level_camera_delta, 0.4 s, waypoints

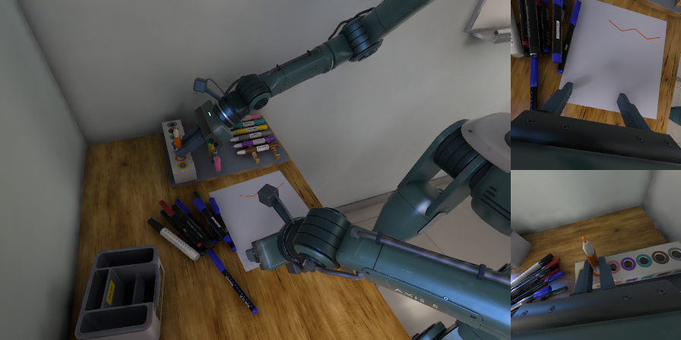R -156 430 502, -78 56 -28, -34 1 94, 13. L 50 485 289, -22 86 46, 90 0 43, 80. Base. Camera 501, 2 70 72, 100 -4 0

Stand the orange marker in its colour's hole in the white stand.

R501502500500500499515 L501507499499500499500 B499500500
